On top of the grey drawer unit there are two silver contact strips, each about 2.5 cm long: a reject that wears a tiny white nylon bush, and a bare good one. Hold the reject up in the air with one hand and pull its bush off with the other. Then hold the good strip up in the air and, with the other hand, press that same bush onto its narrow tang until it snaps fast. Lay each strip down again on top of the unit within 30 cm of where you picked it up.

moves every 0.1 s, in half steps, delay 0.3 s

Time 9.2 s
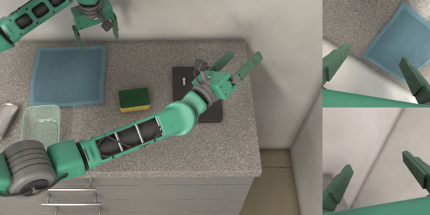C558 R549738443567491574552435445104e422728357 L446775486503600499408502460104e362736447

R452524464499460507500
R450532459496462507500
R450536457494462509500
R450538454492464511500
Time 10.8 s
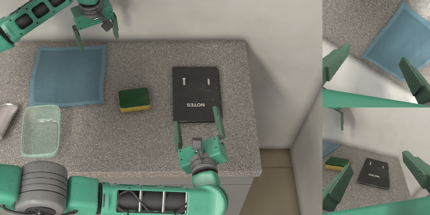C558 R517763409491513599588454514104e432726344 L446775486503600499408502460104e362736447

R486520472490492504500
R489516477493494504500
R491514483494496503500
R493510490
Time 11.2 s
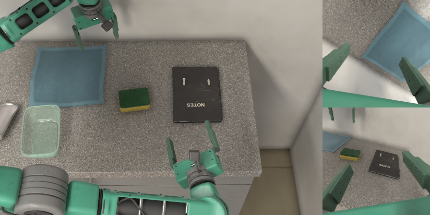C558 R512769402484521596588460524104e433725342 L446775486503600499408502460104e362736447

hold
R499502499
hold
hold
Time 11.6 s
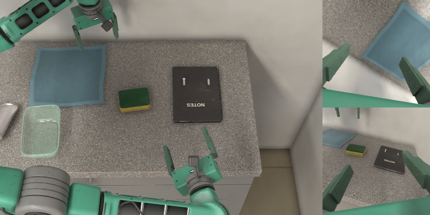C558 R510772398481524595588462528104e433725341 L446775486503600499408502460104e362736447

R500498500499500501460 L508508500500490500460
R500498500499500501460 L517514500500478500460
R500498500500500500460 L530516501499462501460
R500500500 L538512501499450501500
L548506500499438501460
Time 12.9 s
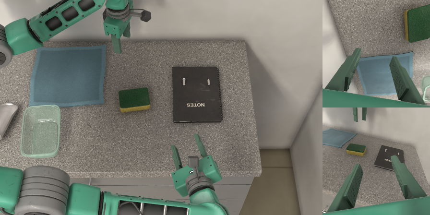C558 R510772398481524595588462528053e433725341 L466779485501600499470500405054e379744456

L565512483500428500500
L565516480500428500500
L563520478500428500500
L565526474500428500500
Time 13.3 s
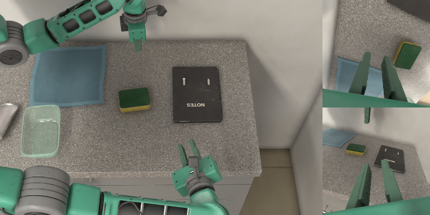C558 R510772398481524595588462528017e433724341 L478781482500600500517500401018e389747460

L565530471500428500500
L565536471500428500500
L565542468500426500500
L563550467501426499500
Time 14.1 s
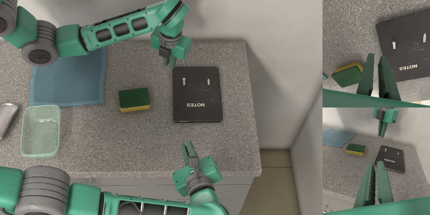C558 R510772398481524595588462528007e433724341 L501792473499600500588501452011e410749463

L528534480499464499500
L515520487500480497500
L507508496501492499500
hold
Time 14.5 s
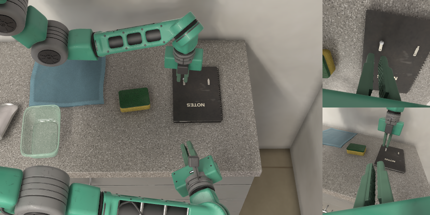C558 R510772398481525595589463528007e433724341 L512803466499600500600501493011e417748462

hold
hold
L499516504
L499530507500498500500
L497534506
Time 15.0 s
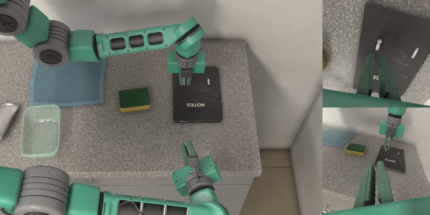C558 R510772398481525595589463528007e433724341 L513805465500600500600500499011e419748461

L500524503
L500516500
L500512500
hold
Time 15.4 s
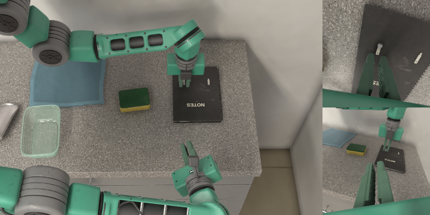C558 R510772398481525595589463528007e433724341 L513809465500600500600500499011e418748462

hold
L497504500500500500495
L497504500500500500495
L497504500500500500495
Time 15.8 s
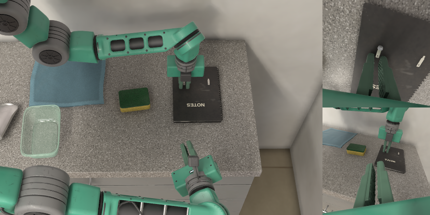C558 R510772398481525595589463528007e433724341 L513811465500600500600500500011e418748462

hold
L500504500500500500494
hold
hold
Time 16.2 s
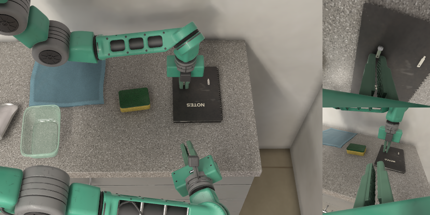C558 R510772398481525595589463528007e433724341 L513812465500600500600500500006e418748462

hold
hold
hold
L497482497500502500500
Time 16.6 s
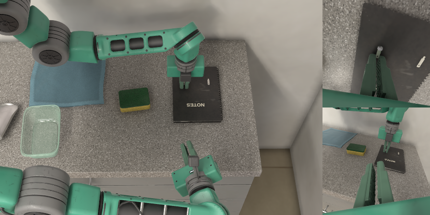C558 R510772398481525595589463528007e433724341 L513812466500600500600500500005e418748462

L496462493499508499500
L491454483500520494500
L484464473499530493500
L479474465500538492500
L480476463500540492500
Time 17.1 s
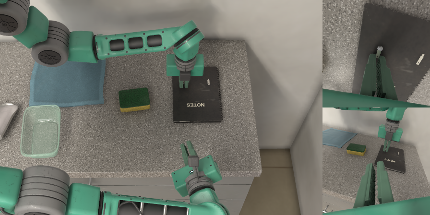C558 R510772398481525595589463528007e433724341 L513810465500600500600500499005e418748462

L481478465500540492500
L481478465497540492500
L481478465497540492500
L480478463497540492500
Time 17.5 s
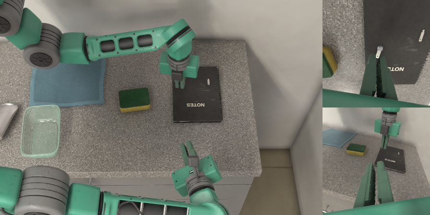C558 R510772398480525595589463528007e433724341 L509802459506600499597494475005e411750461

L480478463499538490500
L479478465499538490500
L480478463500540492500
R500502503 L481478465500540492500
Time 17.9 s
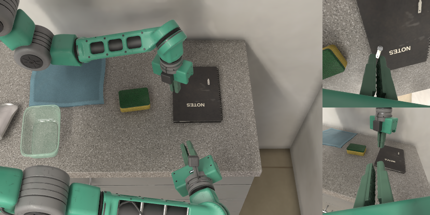C558 R510772398480525595589463528007e433724341 L506798452511599496586488451005e405751460

R494506520 L481478465499540490500
R488514544 L479478465497540492500
R478524571 L477478463497540492500
R475530588 L480478463500538492500
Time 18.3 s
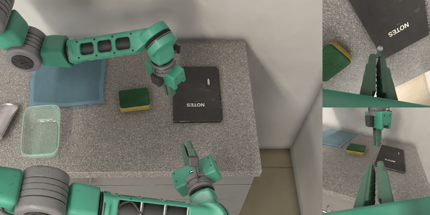C558 R510772398481525595589463528007e433724341 L502794446516598492570483431005e400751460

R474532601 L480476463499540490500
R471534603 L479478462499540490500
R474530595501500499500 L479478465497540492500
R478526579 L480480466499534493500
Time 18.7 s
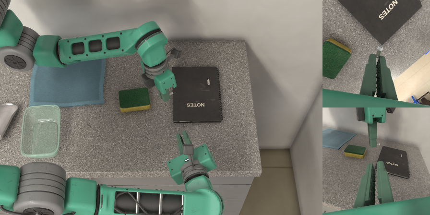C558 R507775407480525595589463528007e431727345 L498790440518597487551479417005e395751460

R483518562 L489486477499524496500
R488510550
R489508543
R492504537 L500500500
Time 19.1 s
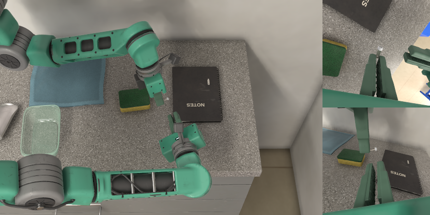C558 R501782428480524595588463528007e429729350 L494785432520596481524476406005e392751461

R493502524
hold
R499502501
hold
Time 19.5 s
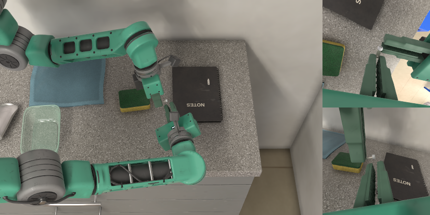C558 R499784436480524595588463528007e428730353 L493785431520596479519475405005e391751461

hold
R499496501
R496492501
R496490501
R496492501
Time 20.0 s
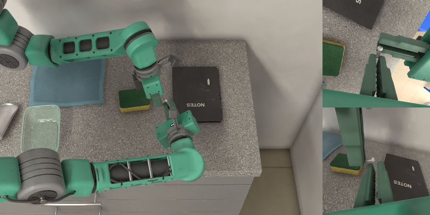C558 R499784438480524595588463528007e428730354 L493785431520596479520475405005e391751461

R497496500
hold
hold
R500498500500500500493
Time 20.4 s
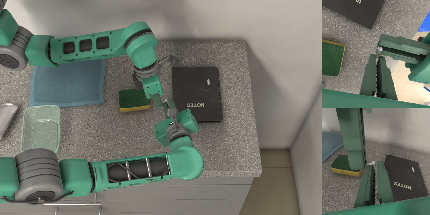C558 R498782438480525595588463528007e427730353 L493785431520596479520475405005e391751461

hold
hold
hold
hold
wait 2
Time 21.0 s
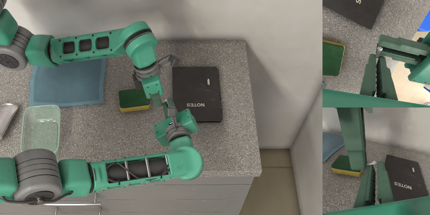C558 R498782438480525595588463528007e427730353 L493785431520596479520475405005e391751461

hold
hold
hold
R503500500500500506500
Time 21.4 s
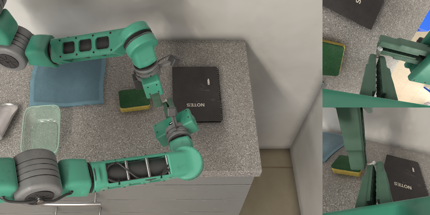C558 R498782438481525595589463528004e427730353 L493784431520596479520475405005e391751461

R504500501499502510500
R507498501499502510500
R509494503 L499500499500500500500
R511492503
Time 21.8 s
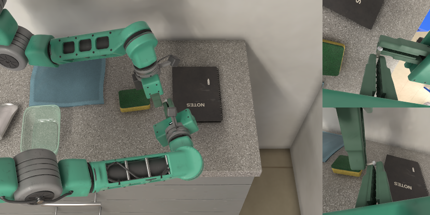C558 R498782438481525595589463528004e427730353 L493784431520596479520475405005e391751461

R516488504
R517488506
R520486506
R521484507
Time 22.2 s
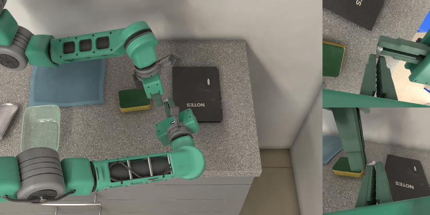C558 R499782438479524595590468528004e428729354 L494784431521596480520476405005e391751461

R524482507
R511490506
R507494504
R506494503
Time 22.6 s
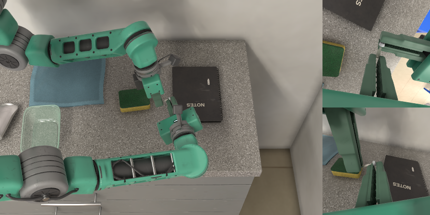C558 R501780439480524595590468528004e430728354 L493784431521596480520476405005e391751461

R504496501
R503500500
hold
hold
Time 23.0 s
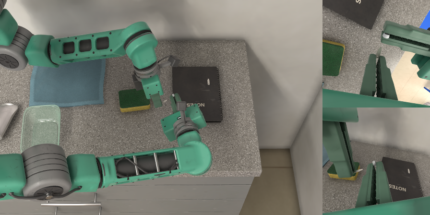C558 R503778440480524595591467527004e432727355 L493785430520596479520476405005e391751461

hold
R508498477501500496500
R517494455501498490500
R519490426 L500500500
R518486411 L501502501500498500500
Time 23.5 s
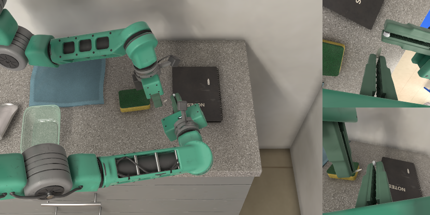C558 R504778440480524595591468527004e432727355 L493785430520596479520475405005e391751461

R513484392501498499500 L507508513499486504500
R512482385 L514514525496474510500
R512482385 L520516534496466513500
R512484394 L521518535497464514500
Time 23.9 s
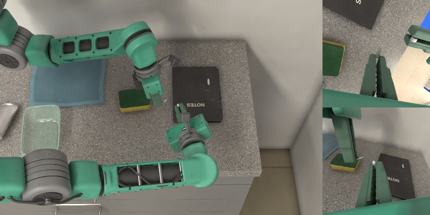C558 R507777428481525595589463528004e432727351 L493785431520596479520475405005e391751461

R509488411 L519520535497462514500
R507490433 L519520535496462513500
R503494463 L519518535496462513500
L519518535496464513500
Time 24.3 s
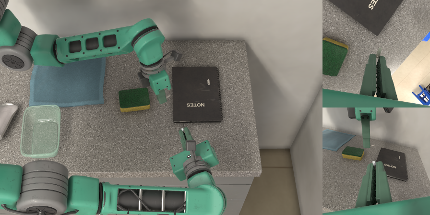C558 R509773407480524595588463528004e433726344 L496787436517597481539475412005e395751460

L520518534494464514500
L520518534494464514500
L520518534496462513500
L519518532496464513500
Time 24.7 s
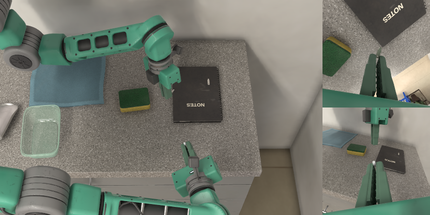C558 R510772398480524595588463528004e434725341 L500791443513597482562477425005e400751460

L519518532496462513500
L520518534496464513500
L520518534496464513500
L520518534496464513500
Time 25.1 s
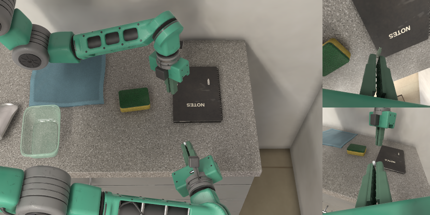C558 R510772398480524595588463528004e434725341 L504795449509598481580482443005e405751461

L520516534496462513500
L519516532496464513500
L520518531496464513500
L520520531496464513500
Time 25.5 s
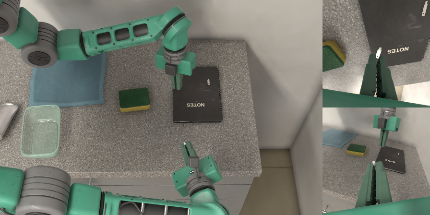C558 R510772398480524595588463528004e434725341 L507798454506598480591487462005e411750462

L519526527497468511500
L513534521497476509500
L507538513497486506500
L503536506
